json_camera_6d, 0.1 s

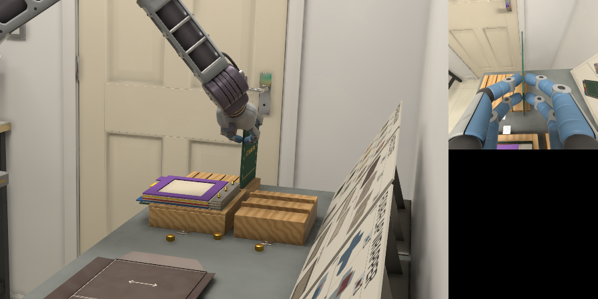R 50 -42 1684, 19 37 91, 96 12 -25, 1, tips 18 -8 147, 18 9 146, -18 9 147, -18 -10 146. Camera 1304, 4 -98 -21
{"arm": {"position": [0.050, -0.042, 1.684], "rotation": [0.196, -0.924, 0.329, 0.962, 0.116, -0.248], "gripper": 0.001, "thumb": [0.018, -0.008, 0.147], "index": [0.018, 0.009, 0.146], "middle": [-0.018, 0.009, 0.147], "ring": [-0.018, -0.010, 0.146]}}

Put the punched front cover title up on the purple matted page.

{"arm": {"position": [0.050, -0.044, 1.683], "rotation": [0.196, -0.924, 0.329, 0.962, 0.116, -0.248], "gripper": 0.000, "thumb": [0.018, -0.007, 0.146], "index": [0.018, 0.008, 0.146], "middle": [-0.018, 0.008, 0.146], "ring": [-0.018, -0.005, 0.146]}}
